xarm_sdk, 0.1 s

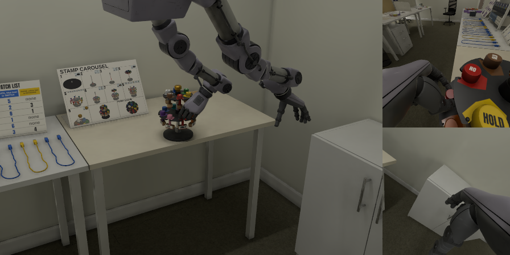R 604 17 991, 0 0 -100, 100 0 0, 96, tips 15 -12 123, 26 105 124, 5 106 125, -16 106 122, -40 102 103. L 330 387 930, -13 53 -84, 87 47 16, 10, tips 15 -28 125, 22 -62 126, 5 -43 73, -11 -40 65, -27 -38 59. Base. Camera -446 -1066 1608, 45 80 -41, 87 -49 1
right.set_servo_cartesian([604.0, 16.6, 990.8, -180.0, 0.0, 90.0])
right.set_gripper_position(850)
right.move_thumb(15.0, -12.1, 123.1)
right.move_index(25.9, 105.4, 124.4)
right.move_middle(5.0, 106.3, 125.3)
right.move_ring(-16.1, 106.2, 121.7)
right.move_little(-39.7, 102.0, 103.2)
left.set_servo_cartesian([330.0, 387.3, 930.1, 168.9, -31.4, 124.5])
left.set_gripper_position(88)
left.move_thumb(14.6, -27.8, 124.7)
left.move_index(21.8, -62.1, 125.7)
left.move_middle(5.0, -43.3, 73.0)
left.move_ring(-11.3, -40.1, 65.3)
left.move_little(-27.1, -37.8, 58.7)
base.move(0.0, 0.0, 0.0)

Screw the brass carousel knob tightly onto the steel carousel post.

left.set_servo_cartesian([330.2, 387.4, 931.1, 168.9, -31.4, 123.0])
left.set_gripper_position(0)
left.move_thumb(15.5, -36.8, 122.9)
left.move_index(20.8, -55.1, 123.7)
left.move_middle(5.0, -43.3, 70.0)
left.move_ring(-11.3, -40.1, 62.2)
left.move_little(-27.1, -37.8, 56.7)
base.move(-0.1, 0.0, 0.0)
